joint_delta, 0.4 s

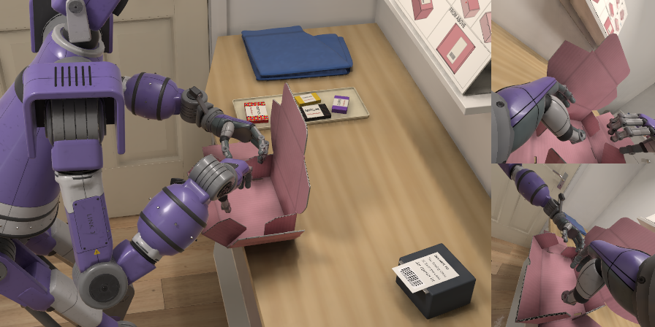R joints 22 21 -10 134 51 -79 -33, 369 -68 863, 15 18 -97, 43 87 23, 52, tips 15 14 124, 21 80 125, 4 81 125, -13 83 122. L joints 20 38 -18 102 121 -33 -9, 428 88 854, -5 -98 -18, -100 5 -1, 60, tips 15 -9 124, 22 -85 125, 4 -84 126, -12 -85 122. Torso joints 425. Base. Camera 143 -1427 2023, 15 78 -61, 98 -18 0

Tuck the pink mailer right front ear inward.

R212546677551737676198487t500505500i499492500m500493500r500492500 L503500496495501499507499t500500500i500499500m500500500r497499500 T499 B500500500
